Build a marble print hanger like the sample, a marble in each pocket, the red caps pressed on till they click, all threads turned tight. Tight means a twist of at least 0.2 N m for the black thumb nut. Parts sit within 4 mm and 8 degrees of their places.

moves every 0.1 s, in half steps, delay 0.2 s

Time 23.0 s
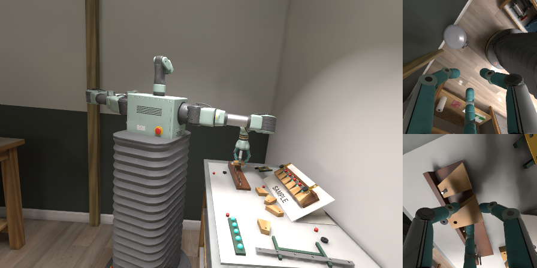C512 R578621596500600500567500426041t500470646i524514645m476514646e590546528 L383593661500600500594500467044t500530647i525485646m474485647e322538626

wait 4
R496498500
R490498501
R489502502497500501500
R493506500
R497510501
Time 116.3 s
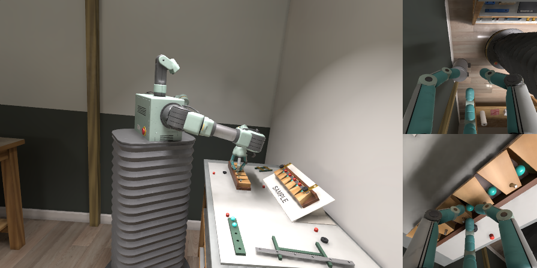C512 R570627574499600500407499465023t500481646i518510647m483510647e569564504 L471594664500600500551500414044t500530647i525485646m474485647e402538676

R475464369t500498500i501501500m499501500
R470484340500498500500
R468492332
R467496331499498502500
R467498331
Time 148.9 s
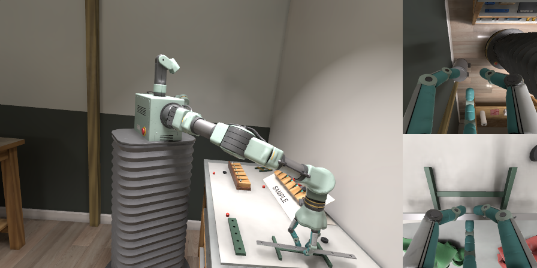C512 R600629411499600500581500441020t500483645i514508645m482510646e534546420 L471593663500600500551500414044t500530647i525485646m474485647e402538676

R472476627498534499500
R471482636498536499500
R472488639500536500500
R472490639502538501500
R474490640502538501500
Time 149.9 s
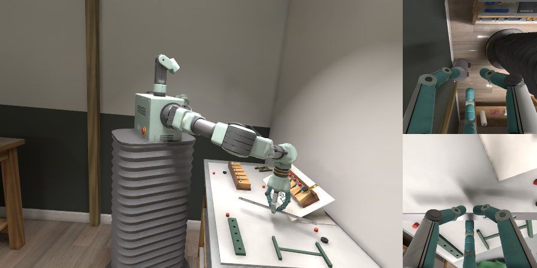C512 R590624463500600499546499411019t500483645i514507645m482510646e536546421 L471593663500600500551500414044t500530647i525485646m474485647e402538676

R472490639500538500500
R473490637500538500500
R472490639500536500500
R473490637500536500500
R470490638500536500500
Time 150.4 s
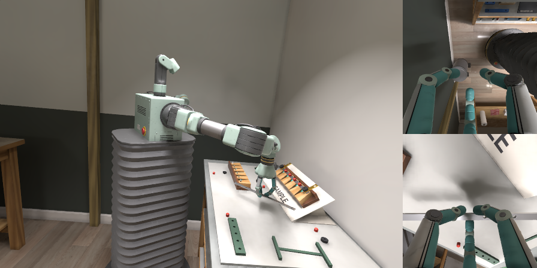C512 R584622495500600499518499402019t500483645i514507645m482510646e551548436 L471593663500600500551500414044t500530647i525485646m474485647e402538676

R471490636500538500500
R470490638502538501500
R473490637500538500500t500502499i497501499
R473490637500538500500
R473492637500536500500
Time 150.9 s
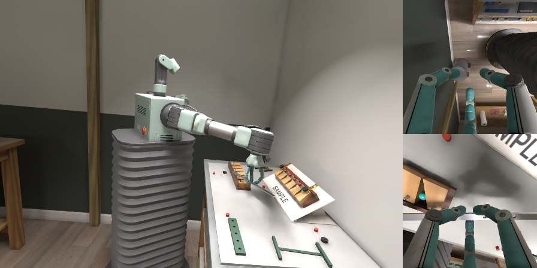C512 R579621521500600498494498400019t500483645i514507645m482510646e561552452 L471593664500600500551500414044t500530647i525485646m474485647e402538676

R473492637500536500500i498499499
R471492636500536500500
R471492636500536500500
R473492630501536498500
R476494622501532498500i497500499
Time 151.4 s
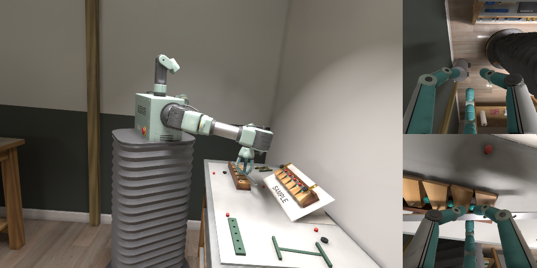C512 R574620550499600498468497405019t500483645i514507645m482510646e570556479 L471594664500600500551500414044t500530647i525485646m474485647e402538676

R481502595501526498500
R485508567502516501500
R493510533
R497508512
hold
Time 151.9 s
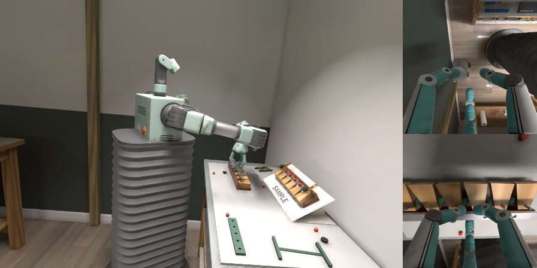C512 R569621573499600498450498413019t500483645i514507645m482510646e571558502 L471594664500600500551500414044t500530647i525485646m474485647e402538676

R499500497501500498500
Ri497501499
hold
R497496498500500500500
hold
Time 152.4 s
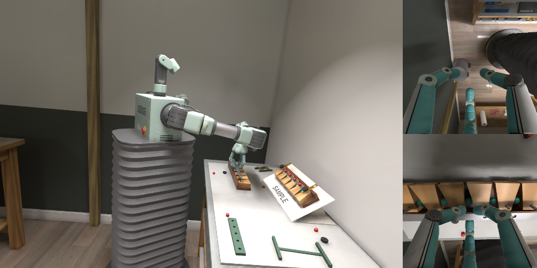C512 R569622573499600499450498414019t500483645i514507645m482510646e570559504 L471594664500600500551500414044t500530647i525485646m474485647e402538676

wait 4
R499498497
hold
R502500494
hold
hold
hold
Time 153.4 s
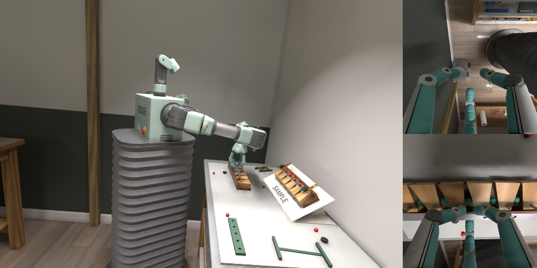C512 R569622573499600498450498414019t500483645i514508645m482510646e570559504 L471594664500600500551500414044t500530647i525485646m474485647e402538676

hold
R500496496501500503500
R506496494501498506500
R507500493502498508500
R506504494
R502508497
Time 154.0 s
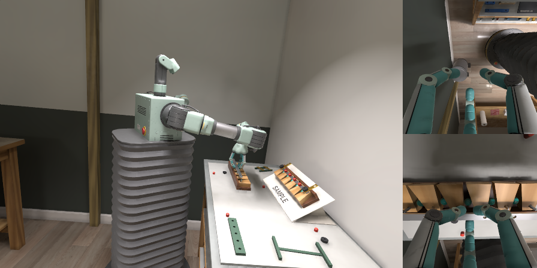C512 R570622573497600499450497413019t500483645i514508645m482510646e570559503 L471594664500600500551500414044t500530647i525485646m474485647e402538676

R499510497
R499512497
R498514496
R499512497
R499512497
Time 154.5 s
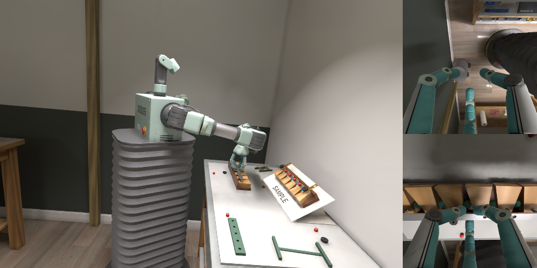C512 R571624573495600499450497413019t500483645i514508645m482510646e570561503 L471594664500600500551500414044t500530647i525485646m474485647e402538676

R499510497
hold
hold
hold
hold
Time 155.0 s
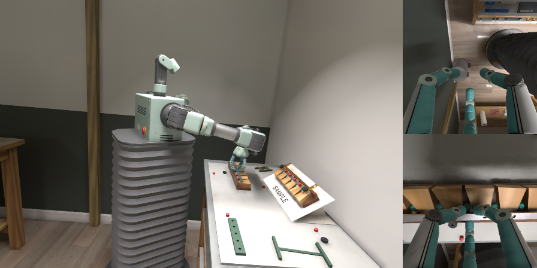C512 R570627573495600499450497413019t500483645i514507645m482510647e570563503 L471594664500600500551500414044t500530647i525485646m474485647e402538676

Rt500501500i499500500m503498499
Rt500501500i499500500m501500500
Rt500499500i501501500m499501500
Rt500497500i502502500m498501500
Rt500495500i504502500m496502500
Rt500492500i507505500m494504500
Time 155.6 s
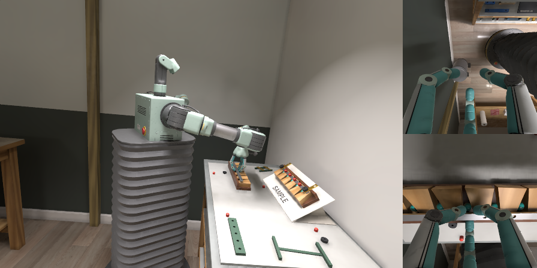C512 R571627573495600499450497413020t500483645i515508645m481510647e570563503 L471594664500600500551500414044t500530647i525485646m474485647e402538676

Rt500493501i507505501m494504500
Rt500494501i506504501m497502500
hold
hold
R494488498
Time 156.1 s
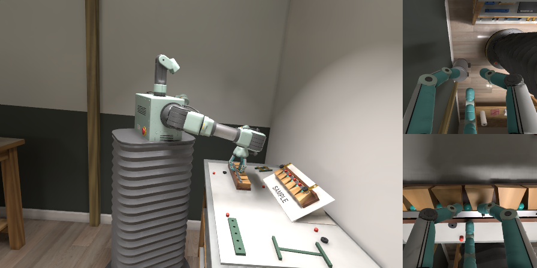C512 R570627573495600499450497413037t500474646i522513646m475514647e570563503 L471594664500600500551500414044t500530647i525485646m474485647e402538676

R483466501
R458454506501498498500
R419462514
R386480522500496496500t500505500i497498500m505498500
R367494526500496496500
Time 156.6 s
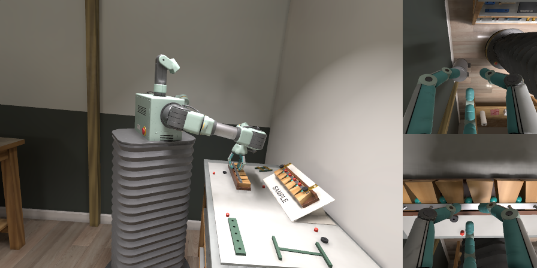C512 R567622573495600499451497413039t500473646i523513646m475514647e570561503 L471594664500600500551500414044t500530647i525485646m474485647e402538676

R369502525502496494500i497498500m505498500
R382508521500496496500t500504500i496498500m504498500
R406514516500496496500t500502500i498499500m503498499
R434520510t500504498i495497498m506496497
R461522506t500501500i499500500m501499500
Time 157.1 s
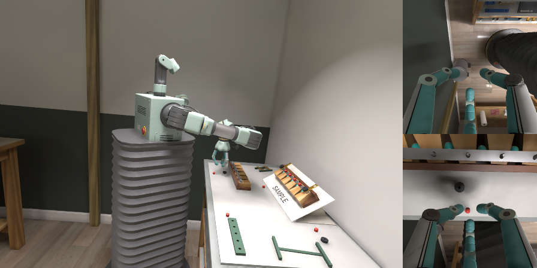C512 R539622579500600500453499411027t500479646i519511646m481511647e568564515 L471594664500600500551500414044t500530647i525485646m474485647e402538676

R480518501t500503499i496498499m504497499
R492510497i497498499m503498499
Rt500499501i501500501m498501501
hold
R499498497
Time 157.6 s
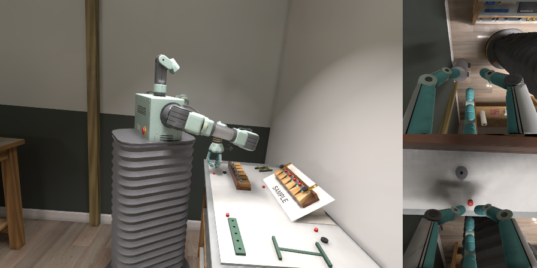C512 R534626580500600500454500411018t500482645i515509645m486508645e566566517 L471594664500600500551500414044t500530647i525485646m474485647e402538676

hold
hold
R499526497
R500552496
R499566494
R500554496t500504500i497498500m504498500
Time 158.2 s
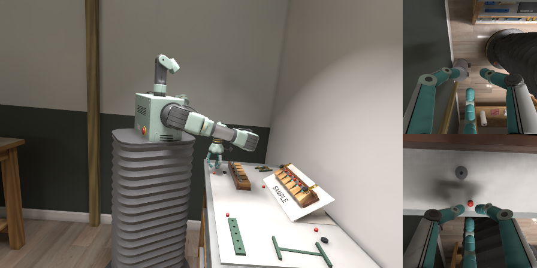C512 R534628580500600500454500411024t500480647i518510646m482510647e566567517 L471594664500600500551500414044t500530647i525485646m474485647e402538676

R499534497t500505500i496498500
R499514497t500505500i496498500m505497500
Rt500505500i496498500m505497500
Rt500505500i496498500m505497500
Rt500505500i496498500m505497500
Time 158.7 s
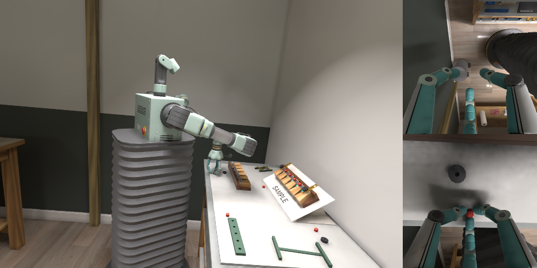C512 R535637580500600500454500411016t500485647i514508647m486508647e564573516 L471594664500600500551500414044t500530647i525485646m474485647e402538676

Rt500502499i498499499m503498499
Rt500504497i494496496m507496496
Rt500505496i492495495m508495494
R499490497i493496496m508496495
R499478497m507496496
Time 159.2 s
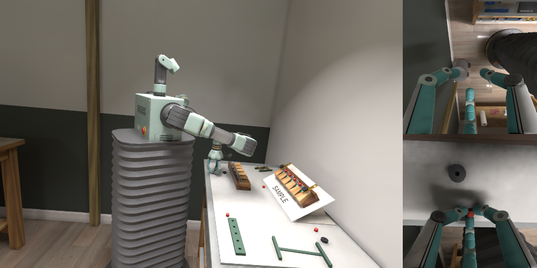C512 R534637580500600500454500411011t500487647i513507647m488507647e564573516 L471594664500600500551500414044t500530647i525485646m474485647e402538676

R499464497t500505498
R499460497
R499468497
hold
hold
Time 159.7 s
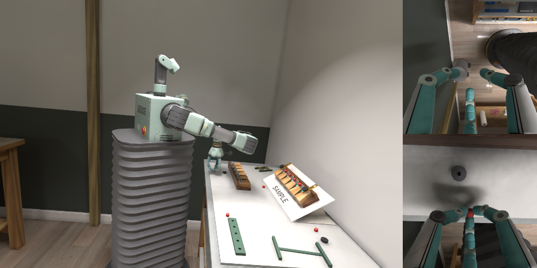C512 R535631580500600500454500411010t500487646i513507646m489506646e565570517 L471594664500600500551500414044t500530647i525485646m474485647e402538676

hold
hold
R522480507500522500500
R547464519500548500500
R576454533500574500500
R594456539500588500500
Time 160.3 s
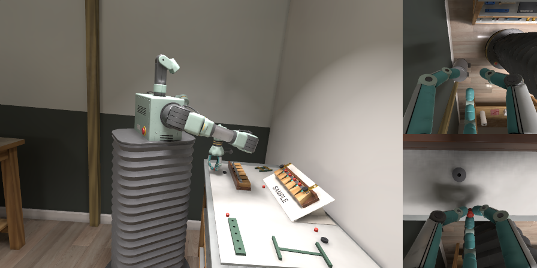C512 R536629580500600500449500414010t500487646i513507646m489506646e565569517 L471594664500600500551500414044t500530647i525485646m474485647e402538676

R603458543500596500500
R605462544500598500500e494492527
R600466541500594500500e495484530
R589472536501586498500e495478533
R568484527501562498500
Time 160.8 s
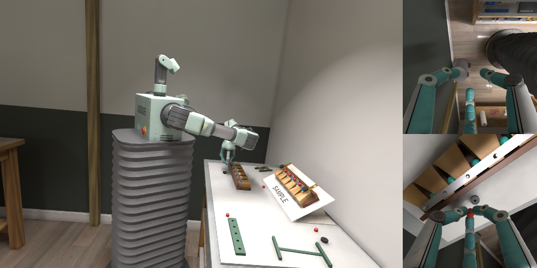C512 R556621590499600499407499462010t500487646i513507646m489506646e566565519 L471594664500600500551500414044t500530647i525485646m474485647e402538676

R549496517499540497500
R526504507
R511504502501508498500
hold
hold
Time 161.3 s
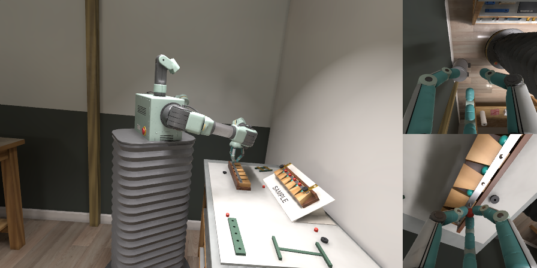C512 R568619595499600499400499498010t500487646i513507646m489506646e565563524 L471594664500600500551500414044t500530647i525485646m474485647e402538676

hold
Rm506497497
R499498497
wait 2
R499500497
R499506497
R498510496
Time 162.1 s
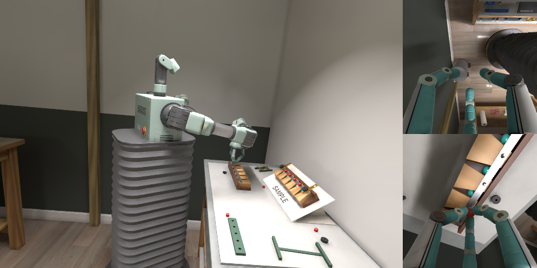C512 R569620595500600500400500499010t500487646i513507646m488506646e565563524 L471594664500600500551500414044t500530647i525485646m474485647e402538676

R498512496499500502500
R498512496
R499512497
R499512497
R499512497
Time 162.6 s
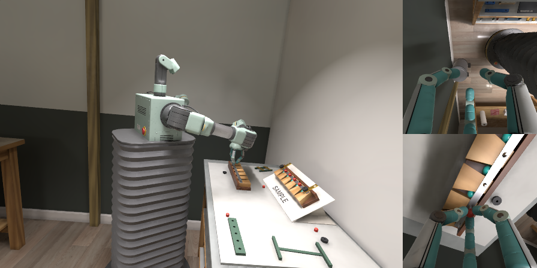C512 R568622595499600499400499499010t500487646i513507646m488506646e564564525 L471594664500600500551500414044t500530647i525485646m474485647e402538676

R499512497
R498512496
R498512496
hold
hold
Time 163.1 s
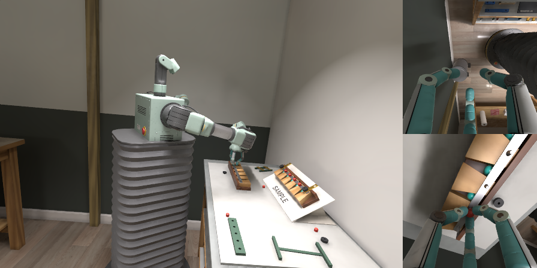C512 R568625595499600499400499499010t500487646i513507646m488506646e564566525 L471594664500600500551500414044t500530647i525485646m474485647e402538676

R499498497
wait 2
Rt500504498i495498497m504497498
Rt500501499i498499499m501499499
Rt500499500i501500500m499500500
Rt500497500i502501500m498501500
Rt500496500i503502500m497502500
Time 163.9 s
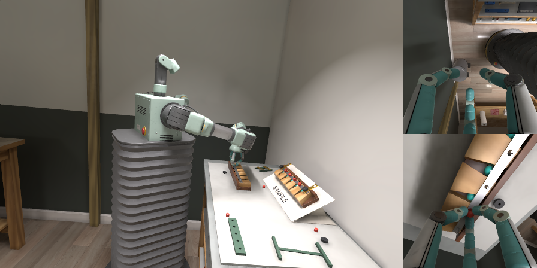C512 R568626595499600499400499499012t500487646i513507646m488507647e564567525 L471594664500600500551500414044t500530647i525485646m474485647e402538676

Rt500495500i504502500m496503500
Rt500495500i503502500m496503500
hold
Ri501501500
R499492497
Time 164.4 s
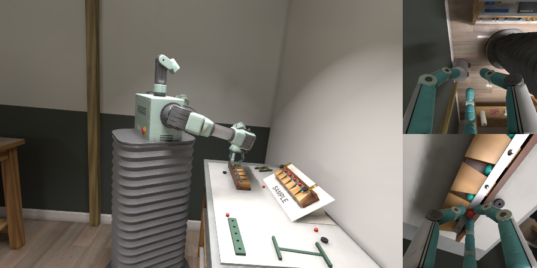C512 R568626595499600499400499499021t500481646i517509646m484509646e564567525 L471594664500600500551500414044t500530647i525485646m474485647e402538676

R498488496
R498484496
R499482494501500498500
R500482496
R500482496
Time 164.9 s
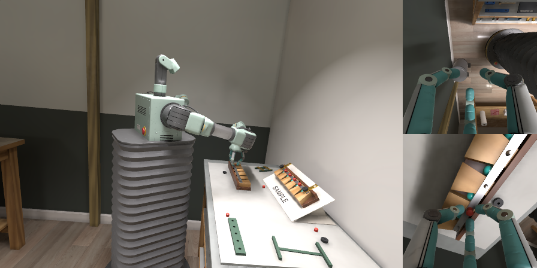C512 R568625595499600499400499499024t500480646i518510646m482510647e564566524 L471594664500600500551500414044t500530647i525485646m474485647e402538676

R498486496
R498490496
hold
hold
Rt500504500i496498500m504497500
